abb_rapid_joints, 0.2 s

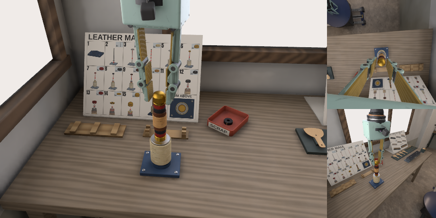R joints -48 50 77 0 53 61, 654 692 247, 0 0 -100, 22 98 0, 40. Torso joints 228. Camera 113 623 562, 83 9 -56, 10 -100 -2
MoveAbsJ [-48.0,50.5,76.8,-0.2,52.6,60.5], vmax, fine, tool0;
g_MoveTo 40.1;
Set_torso [227.6];

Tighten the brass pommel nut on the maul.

MoveAbsJ [-48.0,50.5,76.9,-0.1,52.6,40.0], vmax, fine, tool0;
